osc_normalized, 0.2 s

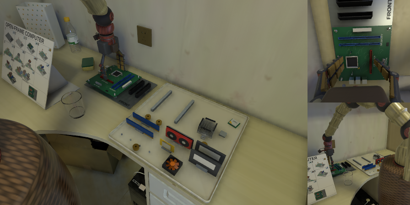R 724 29 834, 0 -1 -100, -94 33 0, 103. Base. Camera -2 -407 1379, 70 21 -68, 29 -96 0

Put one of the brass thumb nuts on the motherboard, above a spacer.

[-0.115, -0.129, 0.122, 0.005, 0.007, 0.168, 0.05, 0.000, 0.000, 0.000]
